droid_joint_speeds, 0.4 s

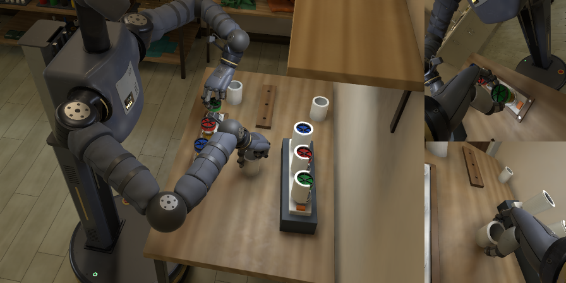R joints 75 33 -86 109 59 -56 30, 504 0 58, 1 1 -100, 64 77 2, 67, tips 15 6 124, 24 88 125, 7 88 125, -10 40 66, -21 39 60. L joints 74 67 -75 124 119 -76 -64, 342 185 116, -1 -2 -100, 44 90 -2, 45, tips 14 -14 124, 24 -74 125, 6 -74 125, -10 -42 56, -22 -41 51. Torso joints 674. Base. Camera 572 -934 1075, -14 69 -71, 98 21 0

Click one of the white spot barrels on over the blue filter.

[-0.01, -0.01, -0.01, -0.01, -0.01, 0.01, 0.00, 0.60, 0.002, 0.037, -0.002, -0.002, -0.017, 0.001, -0.002, -0.015, -0.001, 0.000, 0.000, -0.006, 0.002, 0.000, -0.008, -0.02, 0.00, -0.01, -0.01, -0.02, 0.01, -0.02, 0.69, 0.000, 0.000, 0.000, 0.000, 0.000, 0.000, 0.000, 0.000, 0.000, 0.000, 0.000, 0.000, 0.000, 0.000, 0.000, 0.000, 0.000, 0.000, 0.000]
